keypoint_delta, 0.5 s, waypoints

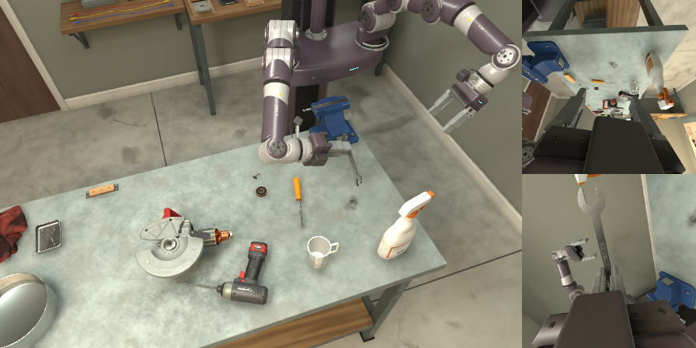R 212 810 728, 92 29 27, -31 95 6, 10. L 504 797 823, -57 81 -16, 12 -11 -99, 80. Base. Camera 2007, -3 78 62, 100 3 0

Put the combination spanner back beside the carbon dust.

R501500500496509500502491499 L501500500499501499499501500 B500590501
